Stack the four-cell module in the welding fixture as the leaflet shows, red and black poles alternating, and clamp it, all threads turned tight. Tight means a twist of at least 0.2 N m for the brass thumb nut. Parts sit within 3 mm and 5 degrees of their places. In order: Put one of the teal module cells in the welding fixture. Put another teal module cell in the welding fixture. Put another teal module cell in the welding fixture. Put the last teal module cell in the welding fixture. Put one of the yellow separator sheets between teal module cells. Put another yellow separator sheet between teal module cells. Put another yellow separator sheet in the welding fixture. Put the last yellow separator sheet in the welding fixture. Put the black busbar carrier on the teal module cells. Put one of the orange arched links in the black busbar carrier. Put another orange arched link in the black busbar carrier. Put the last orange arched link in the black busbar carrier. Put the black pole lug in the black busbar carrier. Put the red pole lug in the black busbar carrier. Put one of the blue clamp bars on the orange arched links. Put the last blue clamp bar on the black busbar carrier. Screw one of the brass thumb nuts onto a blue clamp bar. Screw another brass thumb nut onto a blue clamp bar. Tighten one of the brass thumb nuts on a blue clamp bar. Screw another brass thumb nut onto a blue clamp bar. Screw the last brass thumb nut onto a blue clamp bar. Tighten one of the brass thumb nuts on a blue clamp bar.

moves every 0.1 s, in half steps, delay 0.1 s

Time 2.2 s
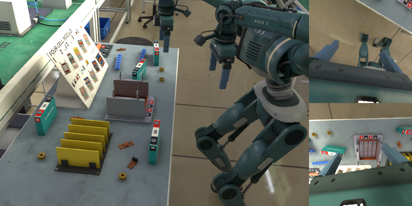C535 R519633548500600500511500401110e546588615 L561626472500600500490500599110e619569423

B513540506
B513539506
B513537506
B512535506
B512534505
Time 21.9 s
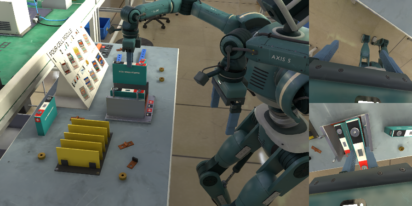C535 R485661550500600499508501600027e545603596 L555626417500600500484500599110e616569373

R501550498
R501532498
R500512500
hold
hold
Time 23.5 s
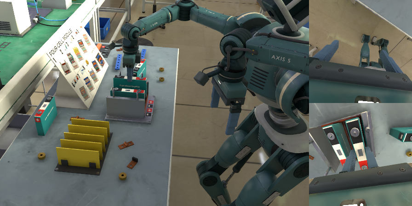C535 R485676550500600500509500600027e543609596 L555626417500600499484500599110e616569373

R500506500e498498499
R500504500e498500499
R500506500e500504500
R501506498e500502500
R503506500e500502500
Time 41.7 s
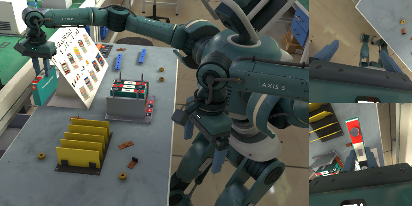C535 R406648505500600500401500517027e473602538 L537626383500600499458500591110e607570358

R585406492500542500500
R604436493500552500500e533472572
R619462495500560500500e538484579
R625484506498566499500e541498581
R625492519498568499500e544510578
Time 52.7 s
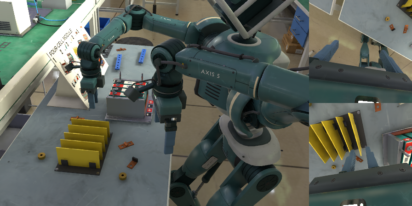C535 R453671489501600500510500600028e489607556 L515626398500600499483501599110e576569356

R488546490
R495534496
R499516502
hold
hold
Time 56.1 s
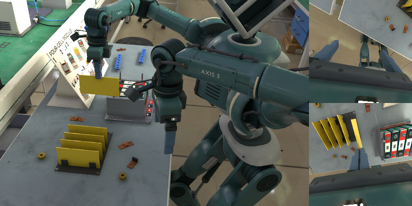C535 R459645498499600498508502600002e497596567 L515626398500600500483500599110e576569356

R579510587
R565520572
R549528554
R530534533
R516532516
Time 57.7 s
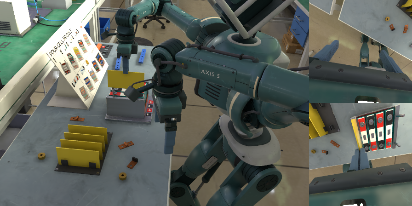C535 R483652521500600498508502600002e515603590 L515626398500600500483500599110e576569356

R500512500
R500512500
R500510500
R500510500
R500512500
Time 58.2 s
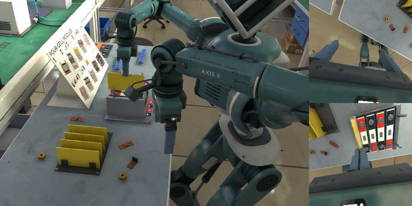C535 R483655522501600498508501600002e514604590 L515626398500600500483500599110e576569356

R500512500
R500510500
R500510500
R500512500
R500512500
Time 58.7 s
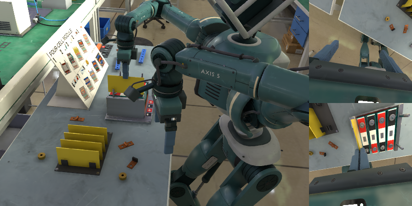C535 R483657521500600498508502600002e514605590 L515626398500600500483500599110e576569356

R500512500
R500510500
R500510500
R500512500
R500512500
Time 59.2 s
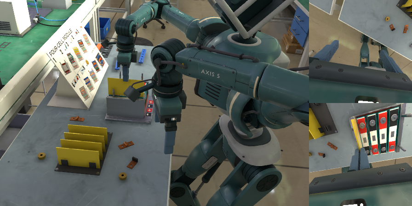C535 R483661521500600498508502600002e514606590 L515626398500600500483500599110e576569356

R500512500
R500510500
R500508500
Re502496501
hold
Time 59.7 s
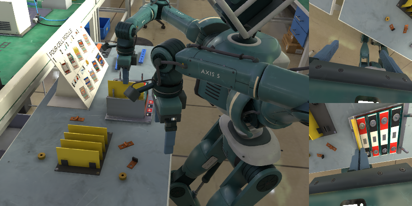C535 R483664522501600498508502600002e514607590 L515626398500600500483500599110e576569356

hold
R498502499
R498512499502500501500
R500526500
R500540500503500500500
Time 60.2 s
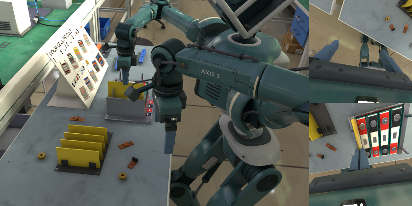C535 R483665521500600499508501600002e514607590 L515626398500600500483500599110e576569356

R500550500
R498550499500502500500
R500542500
R500532500
R500522500
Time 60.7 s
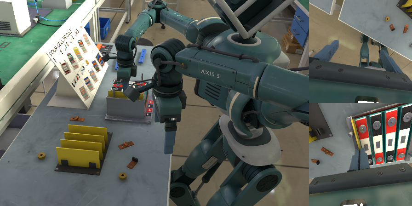C535 R483677521500600500509500600002e512611589 L515626398500600500483500599110e576569356

R498512499
R500504500502500501514
hold
hold
hold
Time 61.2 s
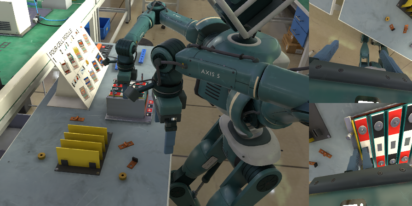C535 R483680521500600500509500600015e512612589 L515626398500600500483500599110e576569356

R500496500
R500474500e505482504
R500450500500500500512
R498426496
R493416489
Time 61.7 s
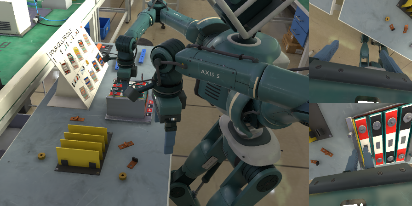C535 R483675521500600500509500600017e512609589 L515626398500600500483500599110e576569356

R474426463
R451446433
R435470409
R427488400
R425498396
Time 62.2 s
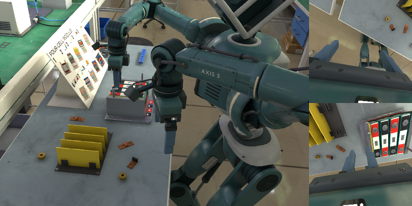C535 R473658509500600501509499600028e502602578 L515626398500600499483501599110e576569356

R425504396497498500500e444492393
R426512399
R430526405499500502500
R447550427
R465570455
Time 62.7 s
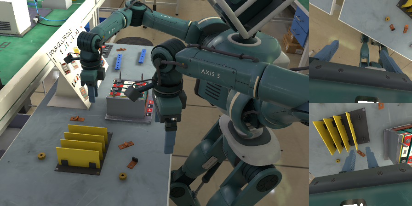C535 R456659485500600500508500600028e488602549 L515626398500600499483501599110e576569356

R481578482
R493574496
R499558502
R502540501
R500520500
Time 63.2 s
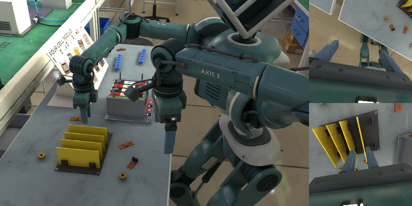C535 R449677476500600500509500600028e485611541 L515626398500600499483500599110e576569356

R500506500
hold
hold
R495516509
R493534515
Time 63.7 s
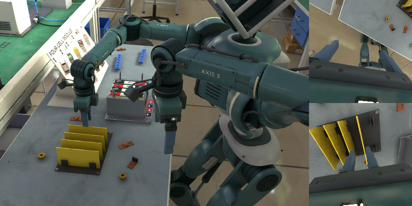C535 R450680476499600500509500600028e485612541 L515626398500600500483500599110e576569356

R497538513
R499530507500502500472
R499516502
hold
hold
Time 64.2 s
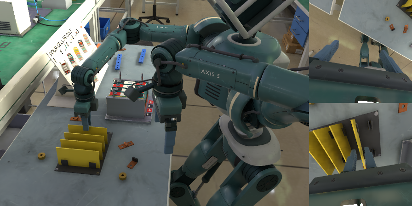C535 R449687479500600500509500600017e485616542 L515626398500600500483500599110e576569356

hold
hold
R500496500
R500478500
R500452500
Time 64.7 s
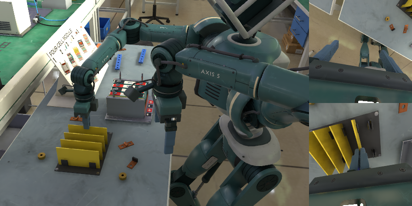C535 R449687479500600500509500600002e485616542 L515626398500600500483500599110e576569356

R502426501
R505410507501500498500
R518410525
R534418549
R549428572e530458580
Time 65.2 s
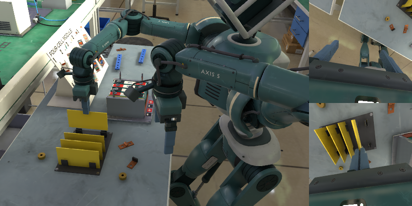C535 R450669481500600500509500600002e486607546 L515626398500600500483500599110e576569356

R557438584501500498500e541462591
R559444591
R561446593
R564446592501500498500
R564448592
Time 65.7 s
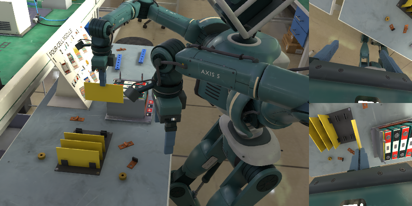C535 R465652502500600500509500600002e497598569 L515626398500600500483500599110e576569356

R564450592
R562456591
R552476578
R540500562
R525538536
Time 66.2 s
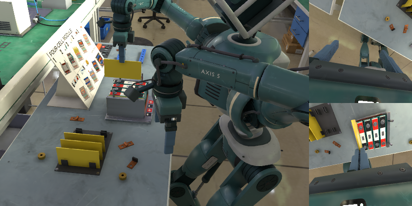C535 R480640525500600500509500600002e515600589 L515626398500600500483500599110e576569356

R508566515
R500574503
R498566499e503514505
R500550500502500501500
R500534500
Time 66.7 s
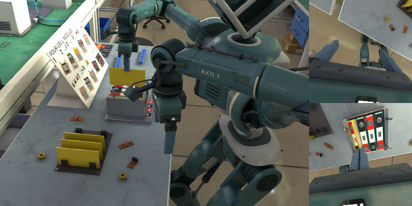C535 R483655530501600501509499600002e520606594 L515626398500600500483500599110e576569356

R500518500
hold
hold
hold
R500500500
R497504500
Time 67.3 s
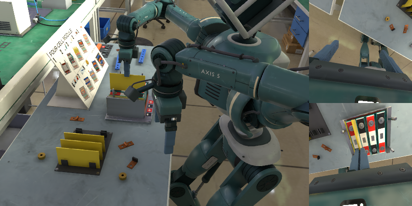C535 R483660530500600501509498600002e520607594 L515626398500600500483500599110e576569356

R497508500497500500500
R498510499
R500512500
R500512500
R500512500
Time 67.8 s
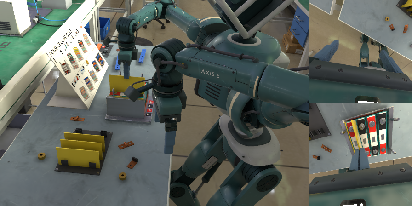C535 R483662530500600500509500600002e520608594 L515626398500600500483500599110e576569356

R500508500
R500504500
hold
hold
R500514500
R500528500
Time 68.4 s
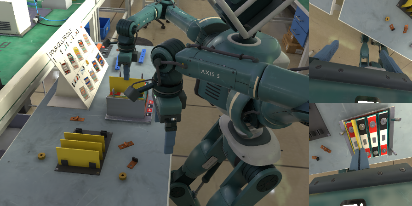C535 R483664530500600500509500600002e520608595 L515626398500600500483500599110e576569356

R500542500503498500500
R500550500
R501550498500500500500
R501542498
R500532500
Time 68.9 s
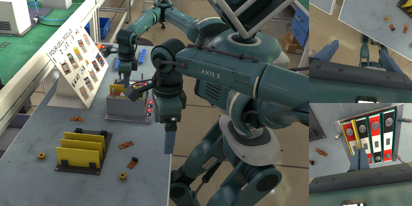C535 R483673529500600501508499600002e519611594 L515626398500600500483500599110e576569356

R500524500
R500512500
R500504500500500500514
hold
hold
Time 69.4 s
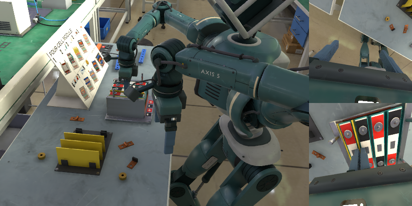C535 R483680529500600501509499600003e518613594 L515626398500600500483500599110e576569356

hold
R500496500
R500474500
R500448500500500500512e504480501
R500424497e504470501
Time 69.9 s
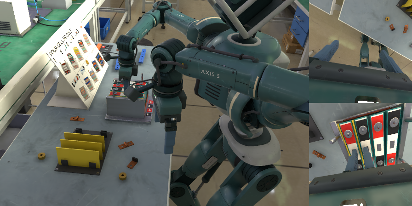C535 R483679529500600501509499600016e518613594 L515626398500600500483500599110e576569356

R495414488
R478426455
R459448421
R445472397498500499500
R441490386
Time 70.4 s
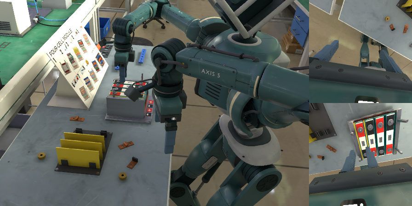C535 R478659521500600501509499600028e511604587 L515626398500600499483501599110e576569356

R440498385
R440500385e433484390
R440502385
R439504386
R439512386499498502500
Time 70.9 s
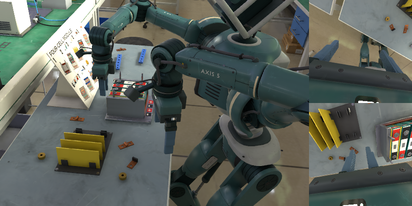C535 R463658491501600501509499600028e492600559 L515626398500600499483501599110e576569356

R441524393
R454548417
R470568446
R484578476
R494574495
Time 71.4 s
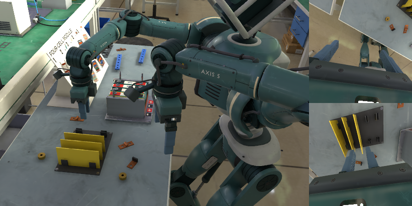C535 R451665468501600501508499600028e485606532 L515626398500600499483500599110e576569356

R497560503
R499542502
R499520502
hold
hold
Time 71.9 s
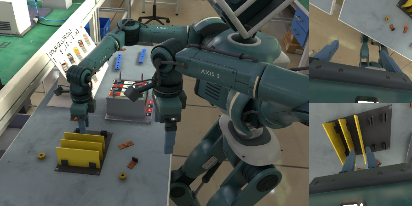C535 R449680466500600501508499600028e484613531 L515626398500600500483500599110e576569356

R500500500
R497504500
R495518503500502500500
R489534507
R491536505498502499500
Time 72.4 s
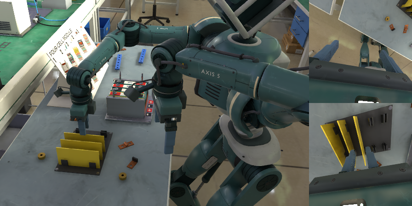C535 R449682466500600501509499600028e484613531 L515626398500600500483500599110e576569356

R495530503498502499472
R499516502
R500506500
hold
hold
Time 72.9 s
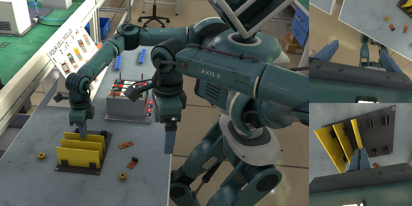C535 R448687467500600500510500600004e484617530 L515626398500600500483500599110e576569356

hold
R500496500
R500476500
R500452500499500502500
R500424500
R503410505
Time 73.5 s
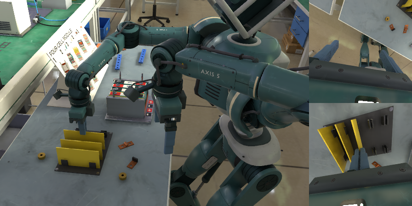C535 R448683467500600500509500600002e484614531 L515626398500600500483500599110e576569356

R516410531
R531420560
R543434586e521460596
R550446599e532462608
R553454605498500499500
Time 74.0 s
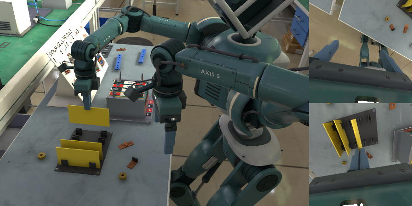C535 R453662478499600499509501600002e487603545 L515626398500600500483500599110e576569356

R553456605
R555458606
R556458604
R555456606
R553456605
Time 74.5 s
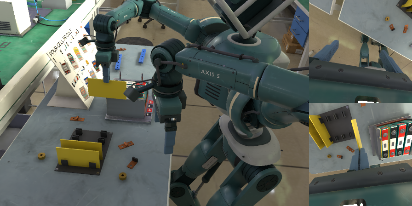C535 R466651502499600498510502600002e500599574 L515626398500600500483500599110e576569356

R555458606
R553462605
R550480594
R541504576
R524538546
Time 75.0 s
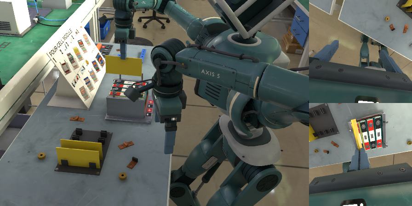C535 R480640529500600497509503600002e520603594 L515626398500600500483500599110e576569356

R509566520503500500500
R501576506
R499570502e507510504
R500552500
R500534500500500500500
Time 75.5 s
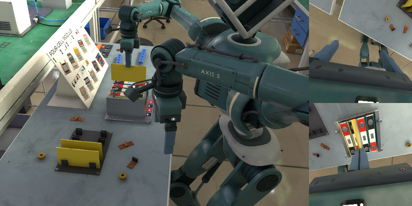C535 R484655538500600499509501600002e527609599 L515626398500600500483500599110e576569356

R500518500
hold
hold
hold
R500502500
R498504499498500499500
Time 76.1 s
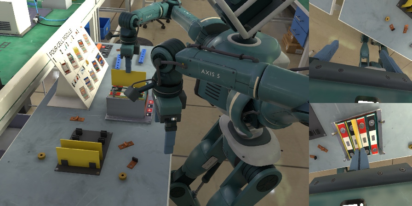C535 R484660538500600499509501600002e528609599 L515626398500600500483500599110e576569356

R498508499
R498510499
R500510500
R500510500
R500512500
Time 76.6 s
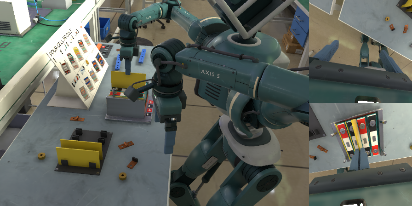C535 R484662537501600498509502600002e527610599 L515626398500600500483500599110e576569356

R500510500
hold
hold
hold
R500514500501500498500
R500528500
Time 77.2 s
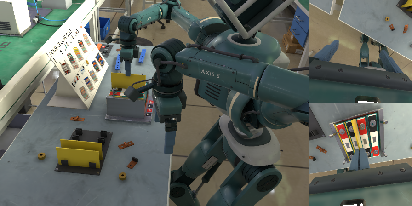C535 R484664537501600498509502600002e527610599 L515626398500600500483500599110e576569356

R500544500
R500550500
R500550500
R500542500
R501532498
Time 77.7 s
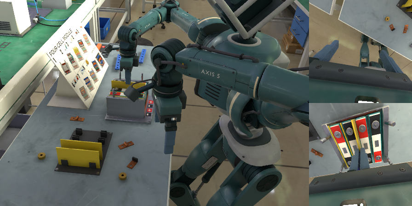C535 R484675538502600499509501600002e527613599 L515626398500600500483500599110e576569356

R501522498
R500512500
R500504500502500501514
R500500500
hold
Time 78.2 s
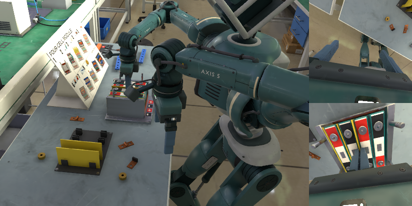C535 R484680537501600499509501600006e526614599 L515626398500600500483500599110e576569356

hold
R500496500
R500474500
R500446500500500500512
R498422496
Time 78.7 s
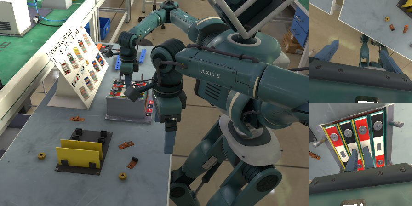C535 R484678537501600499509501600016e526614599 L515626398500600500483500599110e576569356

R493414484
R479428451e450464469
R462450414e417452441
R452474389501500498500e399458418
R449490380
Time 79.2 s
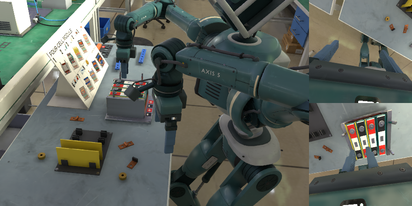C535 R481660530501600499509501600028e517606592 L515626398500600499483501599110e576569356

R448498375
R448500378
R448500378
R448502378
R446502377
